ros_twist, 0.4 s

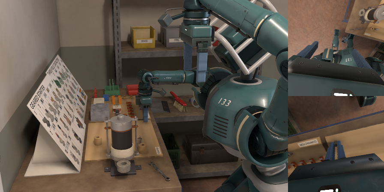R 301 -453 27, 0 0 -100, 3 100 0, 9. L 263 187 417, 0 0 -100, 0 -100 0, 110. Base. Camera 502 987 625, -13 -94 -32, -99 14 -1

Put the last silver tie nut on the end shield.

right_twist: {linear: {x: 0.018, y: 0.077, z: 0.167}, angular: {x: 0.00, y: 0.01, z: 0.04}}
right_gripper: {position: 0.006}
left_twist: {linear: {x: 0.000, y: 0.000, z: 0.000}, angular: {x: 0.00, y: 0.00, z: 0.00}}
left_gripper: {position: 0.110}
cmd_vel: {linear: {x: 0.000, y: 0.000}, angular: {z: 0.000}}
